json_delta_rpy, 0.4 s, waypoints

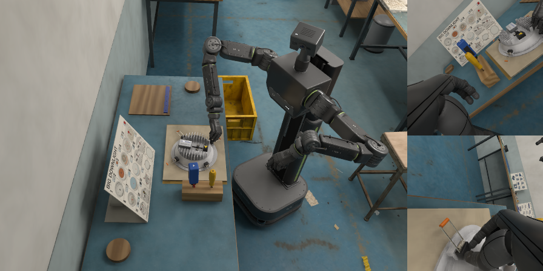R 485 -75 46, 43 2 -90, -3 100 0, 0, tips 12 30 104, 13 49 105, 6 37 57, -8 34 51, -18 33 46. L 417 330 230, 0 0 -100, -91 42 0, 53, tips 13 -7 104, 20 -72 105, 5 -72 105, -9 -34 55, -18 -32 50. Base. Camera 1214 920 1410, -38 -56 -74, -86 51 5

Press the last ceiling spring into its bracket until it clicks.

{"right": {"position": {"x": -0.3, "y": -0.4, "z": -11.5}, "rotation": {"roll": 0.0, "pitch": 0.1, "yaw": 0.0}, "thumb": {"thumb_x": 2.2, "thumb_y": 14.4, "thumb_z": -4.7}, "index": {"index_x": 2.5, "index_y": -12.8, "index_z": -4.8}, "middle": {"middle_x": 0.0, "middle_y": 0.0, "middle_z": -1.6}, "ring": {"ring_x": 0.0, "ring_y": 0.8, "ring_z": -1.5}, "little": {"little_x": 0.1, "little_y": 0.8, "little_z": -1.6}}, "left": {"position": {"x": 0.4, "y": 0.0, "z": -0.2}, "grip": 0.66, "thumb": {"thumb_x": 0.3, "thumb_y": 0.8, "thumb_z": -0.1}, "index": {"index_x": 0.0, "index_y": 0.1, "index_z": 0.0}, "middle": {"middle_x": -0.1, "middle_y": -0.1, "middle_z": 0.0}, "ring": {"ring_x": -0.1, "ring_y": 0.0, "ring_z": -0.8}, "little": {"little_x": 0.6, "little_y": -0.1, "little_z": -0.7}}, "base": {"forward": 0.1, "left": -0.1, "turn_left": 0.0}}
